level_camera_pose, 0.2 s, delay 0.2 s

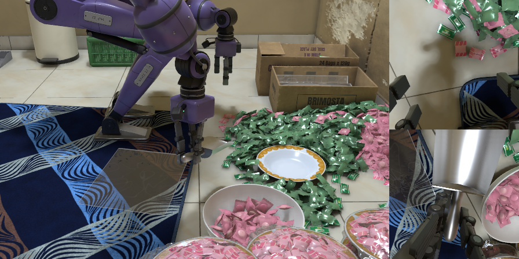R -9 562 917, -1 99 -13, 77 -7 -64, 20. L 119 580 1545, 0 100 0, 0 0 -100, 128. Camera 745, 0 47 88, 100 0 0
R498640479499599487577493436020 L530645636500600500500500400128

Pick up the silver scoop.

R495640468490599489555497417000
